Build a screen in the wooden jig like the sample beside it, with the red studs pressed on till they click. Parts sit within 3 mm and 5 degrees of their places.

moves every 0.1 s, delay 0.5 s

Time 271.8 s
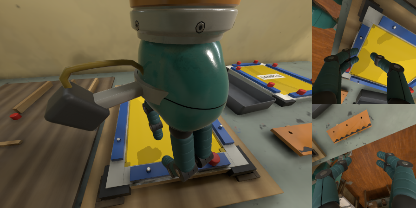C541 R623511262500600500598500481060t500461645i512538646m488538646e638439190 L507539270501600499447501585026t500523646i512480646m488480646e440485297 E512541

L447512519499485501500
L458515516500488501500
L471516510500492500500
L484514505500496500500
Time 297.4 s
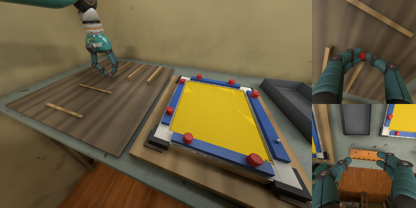C541 R623511262500600499598500481060t500461645i512538646m488538646e638439190 L454548357501600501400501500007t500512645i512488646m488487646e416481293 E512541

L555501459499515500500t500489495i500509496m500510496
L555500460500515500500
L555500460500515500500
L554501460499515499500
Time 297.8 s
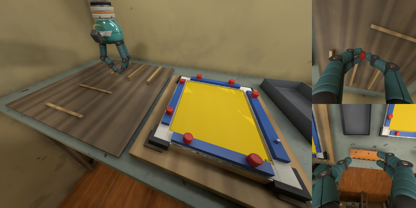C541 R623511262500600499598500481060t500461645i512538646m488538646e638439190 L472540344501600501401501517007t500512645i512488646m488487646e415478293 E512541

L554501460499515499500
L554500460500516500500e544501503
L555500460500516500500e548499500
L555500460500515500500
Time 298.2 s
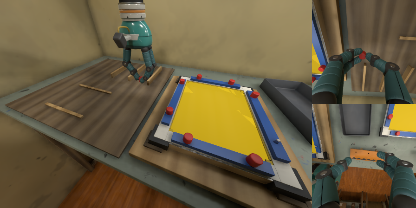C541 R623511262500600499598500481060t500461645i512538646m488538646e638439190 L495540326501600500408501538007t500512645i512488646m488487646e425480296 E512541

L554501460500515500500
L554500459500515500500
L554500460500515500500
L553500462500514499500
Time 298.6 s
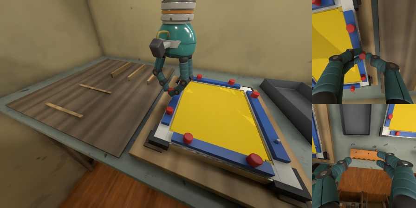C541 R623511262500600499598500481060t500461645i512538646m488538646e638439190 L519540309501600500419501559007t500512645i512488646m488487646e442482298 E512541

L549500464500513499500
L540500470500511499500
L530500478500508500500
L518501486500505500500
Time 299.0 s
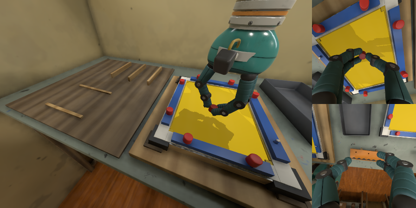C541 R623511262500600499598500481060t500461645i512538646m488538646e638439190 L542540292501600499434501575007t500512645i512488646m488487646e465482295 E512541

L508501493500503499500
L503502499
L501503501
hold
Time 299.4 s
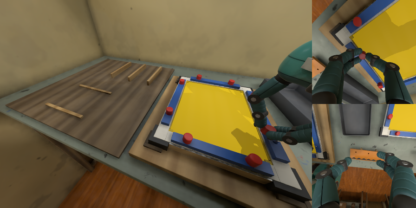C541 R623511262500600499598500481060t500461645i512538646m488538646e638439190 L562540278501600499449501586007t500512645i512488646m488487646e485481286 E512541

hold
hold
L499501501
L499503501
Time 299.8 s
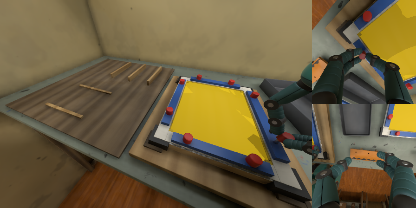C541 R623511262500600499598500481060t500461645i512538646m488538646e638439190 L565541275501600499452501588007t500512645i512488646m488487646e491481283 E512541

L499504501
L500504500500500501500
L500504500
L500503500
L500502500
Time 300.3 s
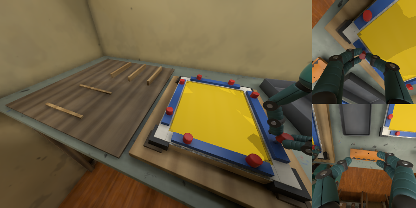C541 R623511262500600499598500481060t500461645i512538646m488538646e638439190 L565541275501600499452502588007t500512645i512488646m488487646e490482283 E512541

Lt500489496i500510496m500511496
hold
hold
Lt500494498i500505498m500505498
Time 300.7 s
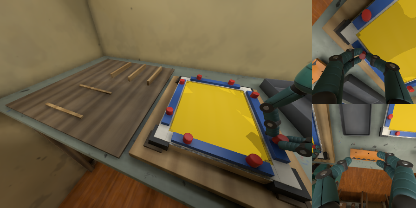C541 R623511262500600499598500481060t500461645i512538646m488538646e638439190 L565543275500600499452501588007t500512645i512488646m488487646e491482283 E512541

Lt500500499i500499500m500499500
Lt500501499i500498500m500498500
Lt500502499i500497500m500497500
Lt500503500i500497500m500496500
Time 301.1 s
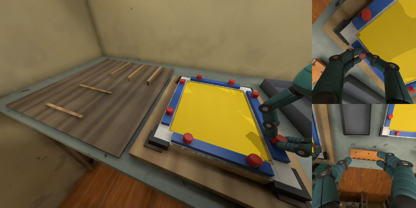C541 R623511262500600499598500481060t500461645i512538646m488538646e638439190 L565543275501600499452501588007t500512645i512488646m488487646e491483282 E512541

Lt500506500i500494500m500494500
Li500494500
Lt500504500i500496500m500498500
hold
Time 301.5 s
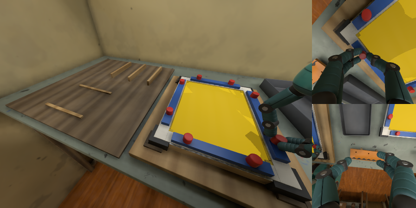C541 R623511262500600499598500481060t500461645i512538646m488538646e638439190 L565543275501600499452501588011t500514645i512487646m488486646e491483282 E512541

hold
hold
L500501500t500501500
L500499500
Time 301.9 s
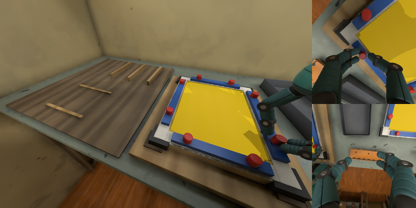C541 R623511262500600499598500481060t500461645i512538646m488538646e638439190 L565543275501600499452501588021t500519645i512482646m488480646e491483282 E512541

L500494500
L501491497
L504491492
L506494488
L508497486
L506500489501500501500
L503502495
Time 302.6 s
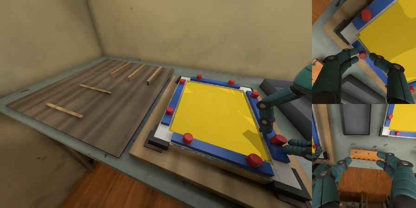C541 R623511262500600499598500481060t500461645i512538646m488538646e638439190 L565542275501600499452501588024t500521645i512480646m488480646e491482283 E512541

L500504499
L499506501
L499509501t500501501
L499512501
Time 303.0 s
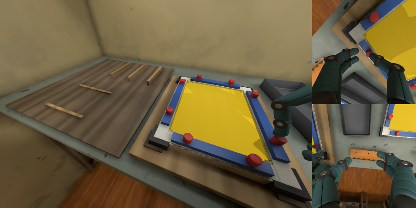C541 R623511262500600499598500481060t500461645i512538646m488538646e638439190 L568540271501600499452501588024t500521645i512480646m488480646e493481281 E512541

L499515501
L499517501t500504503
L499518500t500506504e497507501
Lt500508505
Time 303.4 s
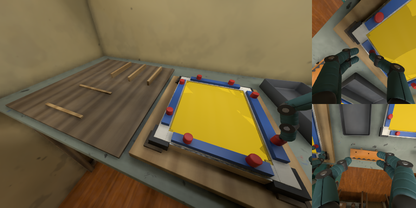C541 R623511262500600499598500481060t500461645i512538646m488538646e638439190 L568540270500600500452500588023t500520644i512480646m488480646e495481280 E512541

Lt500509506
Lt500511507
Lt500512507
L500513499t500513507
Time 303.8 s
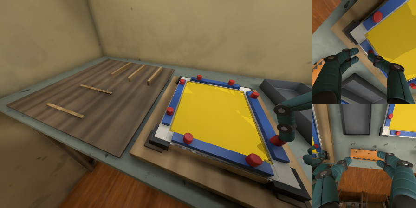C541 R623511262500600499598500481060t500461645i512538646m488538646e638439190 L568542271500600502452498588020t500516642i512480646m488480646e495482280 E512541

L499505499t500514507
L492491502t500524505i500491500m500491500
L478473508t500534502i500482500m500482500
L464457513t500522498
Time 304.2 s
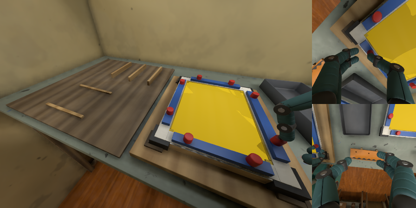C541 R623511262500600499598500481060t500461645i512538646m488538646e638439190 L568541271499600502452498588019t500516642i512480646m488480646e495480280 E512541

L451452515t500503497m500489500
L449459515t500493498
L456470513t500492499e458478521
L468482510e469477514
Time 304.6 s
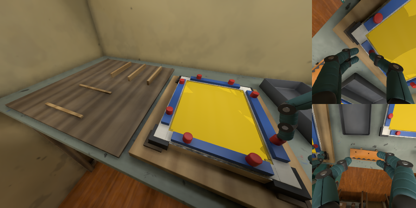C541 R622511262500600499598500481060t500461645i512538646m488538646e637439190 L567539270499600501452499588032t500527648i512478646m488479646e493480282 E512541

L482492506e482486507
L492500502
hold
hold
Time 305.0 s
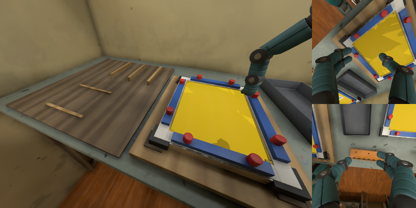C541 R623511262500600500598500481060t500461645i512538646m488538646e638439190 L549521276501600501452500588064t500543646i512463646m488463646e477473293 E512541

hold
hold
hold
L500500500
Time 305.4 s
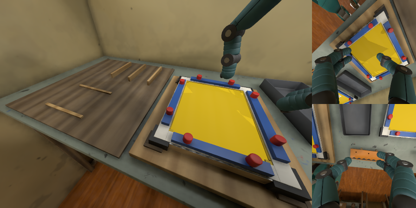C541 R623511262500600500598500481060t500461645i512538646m488538646e638439190 L539516279500600500452500588060t500539646i512462646m488462646e467467297 E512541

hold
hold
hold
hold
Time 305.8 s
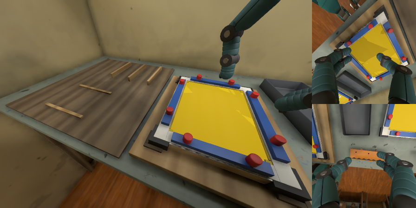C541 R623511262500600499598500481060t500461645i512538646m488538646e638439190 L539516279500600500452500588060t500539646i512462646m488462646e467467297 E512541

hold
hold
hold
hold
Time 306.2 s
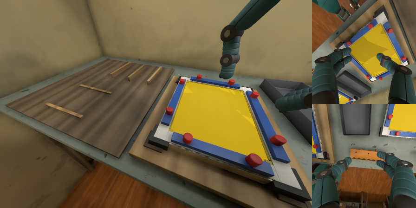C541 R623511262500600499598500481060t500461645i512538646m488538646e638439190 L539516279500600500452500588060t500539646i512462646m488462646e467467297 E512541

done
